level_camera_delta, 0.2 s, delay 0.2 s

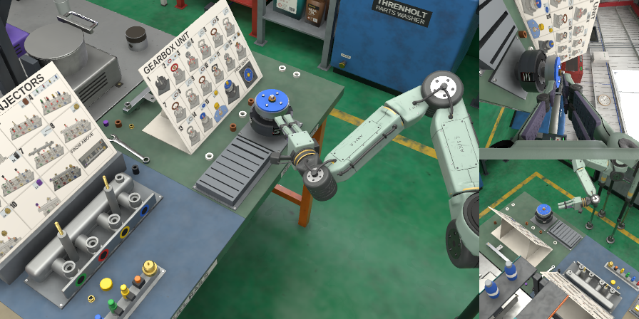R 111 995 964, -29 14 95, -3 -99 14, 12. Base. Camera 1143, -1 77 64, 100 1 0

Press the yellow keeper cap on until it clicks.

R497489462460506493532 B500500500
